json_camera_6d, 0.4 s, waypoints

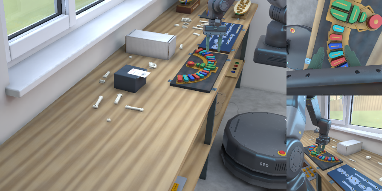R 363 -242 2087, -3 96 27, -100 -2 -4, 48. Base. Camera 833, 3 -88 -47
{"arm": {"position": [0.363, -0.242, 2.087], "rotation": [0.032, 0.272, -0.962, -0.999, -0.018, -0.038], "gripper": 0.048}, "base": [0.000, 0.000, 0.000]}

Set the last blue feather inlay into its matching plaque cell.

{"arm": {"position": [0.400, -0.321, 2.061], "rotation": [0.032, 0.272, -0.962, -0.999, -0.016, -0.038], "gripper": 0.080}, "base": [0.000, 0.000, 0.000]}
